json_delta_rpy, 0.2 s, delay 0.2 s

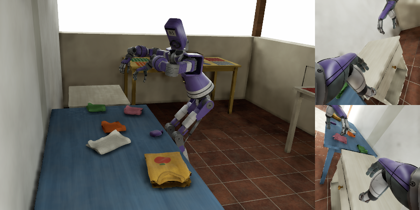R 510 -293 981, 10 10 -99, 70 70 14, 60, tips 15 9 124, 21 84 125, 4 85 125, -12 85 122. L 450 28 984, 11 -7 -99, -81 57 -13, 60, tips 15 -9 124, 21 -84 126, 4 -84 125, -12 -85 122. Base. Camera 1029 2269 1560, -30 -90 -32, -95 30 5

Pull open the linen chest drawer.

{"right": {"position": {"x": -9.9, "y": 7.0, "z": -11.6}, "rotation": {"roll": -3.1, "pitch": -2.5, "yaw": 1.9}, "grip": 0.53, "thumb": {"thumb_x": 0.1, "thumb_y": -1.8, "thumb_z": -1.0}, "middle": {"middle_x": 0.0, "middle_y": 0.4, "middle_z": 0.0}, "ring": {"ring_x": 0.2, "ring_y": -2.7, "ring_z": 0.0}}}
